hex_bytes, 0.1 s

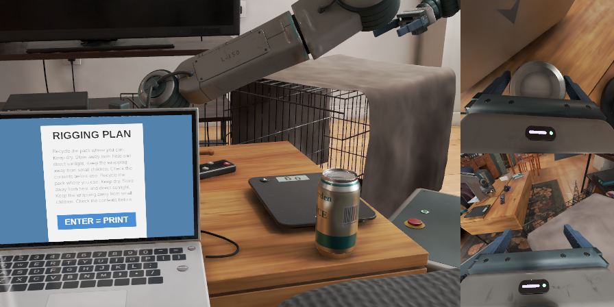R 457 188 1710, -86 38 -34, -32 13 94, 110. L -184 379 860, -37 81 -47, -79 0 62, 110. Camera 407, 0 31 95, 100 -1 0

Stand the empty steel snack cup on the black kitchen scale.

8008008008008008000008018008007FC7F47FD37D
